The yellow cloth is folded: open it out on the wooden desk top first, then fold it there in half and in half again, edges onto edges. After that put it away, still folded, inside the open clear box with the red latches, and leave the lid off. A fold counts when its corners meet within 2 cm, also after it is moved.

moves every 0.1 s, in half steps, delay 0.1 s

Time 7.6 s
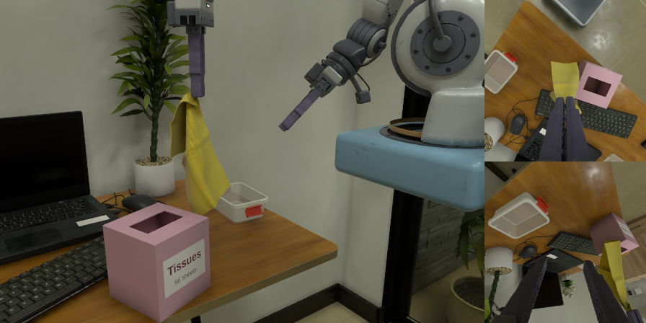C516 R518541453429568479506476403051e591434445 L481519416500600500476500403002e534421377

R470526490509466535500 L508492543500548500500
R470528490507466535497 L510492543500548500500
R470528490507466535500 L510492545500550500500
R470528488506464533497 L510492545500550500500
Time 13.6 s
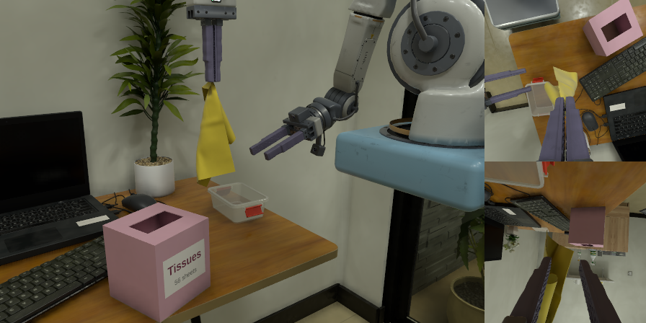C516 R507552448423534446557500418039e577463464 L485515437500600500413500452002e532424387

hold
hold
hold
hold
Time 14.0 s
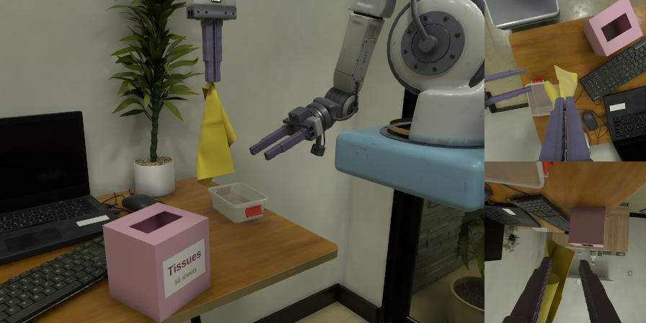C516 R507552448423534446557500418039e577463464 L485515437500600500413500452002e532424387

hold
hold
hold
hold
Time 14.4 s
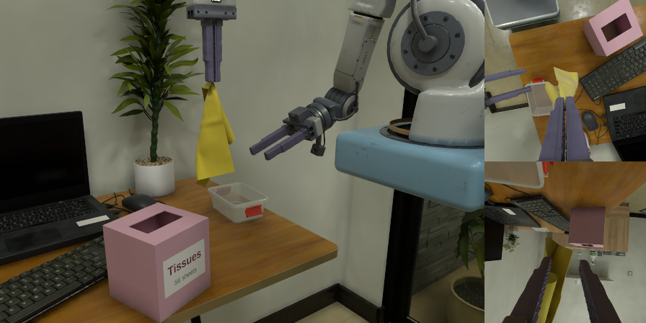C516 R507552448423534446557500418039e577463464 L485515437500600500413500452002e532424387

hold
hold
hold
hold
R488500485
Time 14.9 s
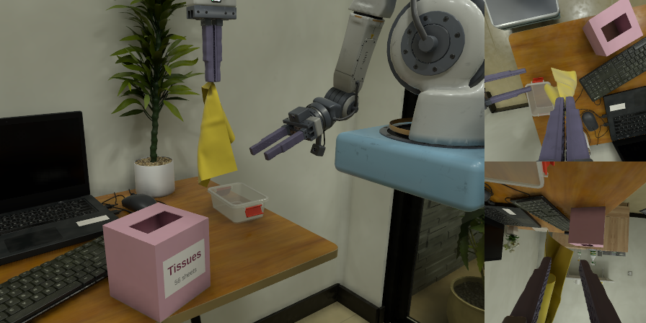C516 R507552448423534446557500418039e577463464 L485515437500600500413500452002e532424387

R476504469
R461508451
R454510440
R450510440
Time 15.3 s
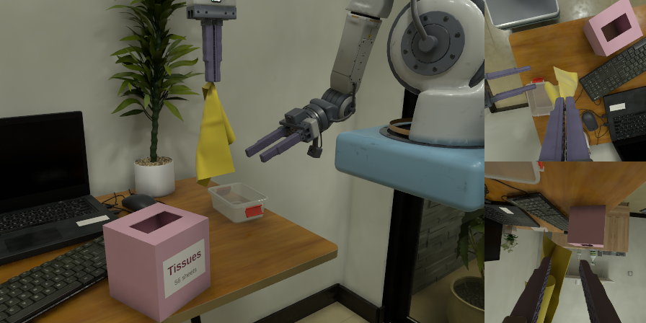C516 R503553443423534446557500418039e572463460 L485515437500600500413500452002e532424387

R449510446
R454510458
R460510469
R473506481
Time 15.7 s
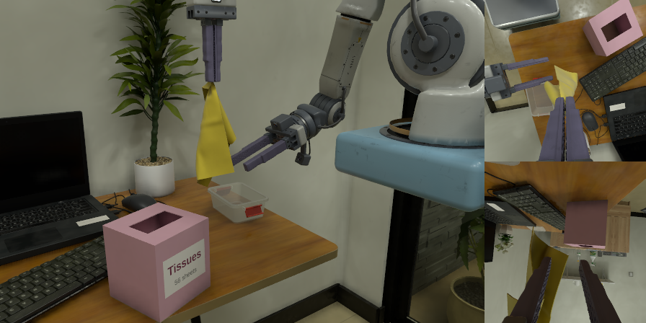C516 R495555435423534446557500418039e567465454 L485515437500600500413500452002e532424387

hold
hold
hold
R500500500500500500461
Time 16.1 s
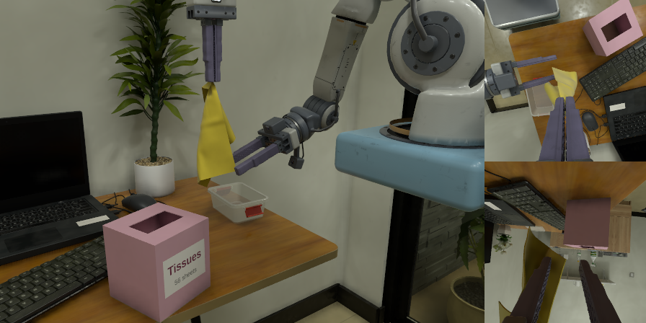C516 R492556433423534446557500418039e566466453 L485515437500600500413500452002e532424387

hold
hold
hold
hold
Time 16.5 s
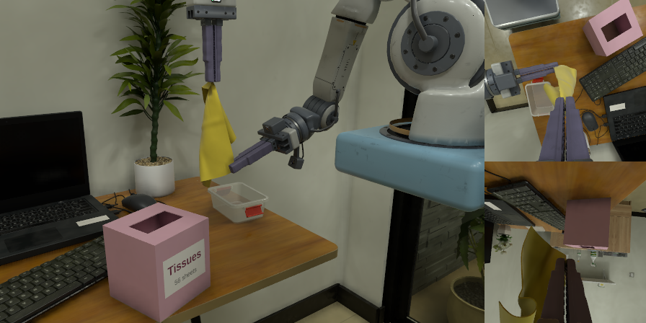C516 R492556433423534446557500418002e566466453 L485515437500600500413500452002e532424387

hold
hold
hold
R503496508505500493500 L498500502
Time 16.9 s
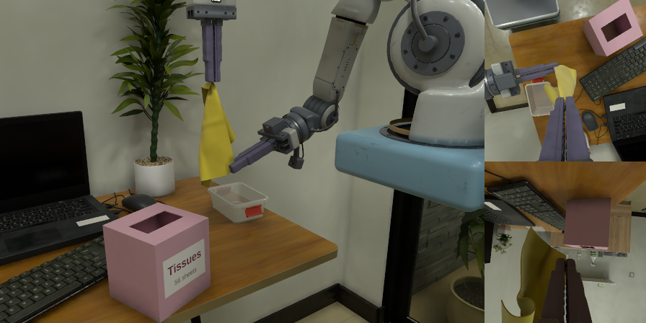C516 R492556433423534446557500418002e566466453 L485515437500600500413500452002e532424387

R509494519508500487500 L497502506
R512492531514500480500 L493502509500498500500
R515492538517500476500 L492504513
R520492546518500471500 L490508513500496500500
